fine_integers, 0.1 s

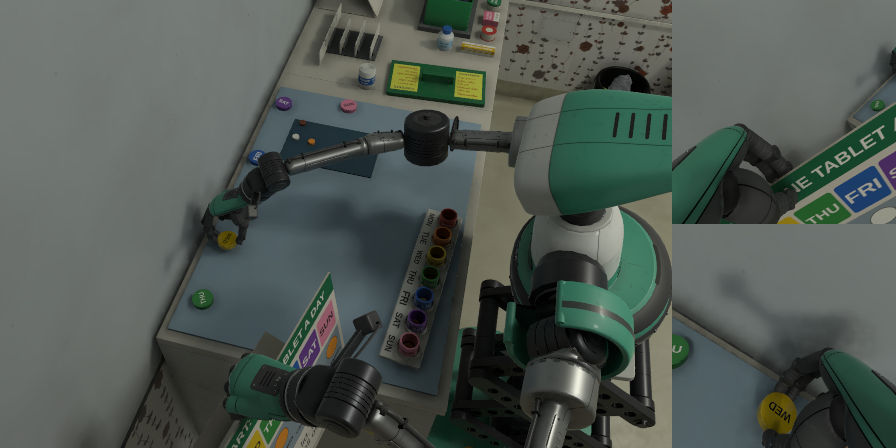R 746 12 43, -1 17 -99, 100 5 0, 37, tips 15 21 124, 24 73 125, 6 73 125, -9 40 59, -21 39 53. L 495 461 365, 14 -3 -99, -97 20 -14, 0, tips 14 -39 124, 23 -53 125, 5 -53 124, -10 -43 56, -22 -42 51. Base. Camera 335 755 1172, 13 -59 -79, -97 -25 2
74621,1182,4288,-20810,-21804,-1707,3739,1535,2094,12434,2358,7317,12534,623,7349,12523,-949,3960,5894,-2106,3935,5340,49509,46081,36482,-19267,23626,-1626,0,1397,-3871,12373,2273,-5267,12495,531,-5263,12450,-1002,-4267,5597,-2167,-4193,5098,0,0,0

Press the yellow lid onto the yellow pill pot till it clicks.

72871,842,7935,-19480,-23073,-1379,2289,1635,2994,12234,2356,6807,12429,623,6948,12423,-961,3978,5837,-2099,4033,5208,49406,46030,36587,-19260,23617,-1629,0,1438,-4981,11969,2229,-4712,12231,509,-4572,12060,-1039,-4218,5579,-2124,-4193,5085,-6,0,-1
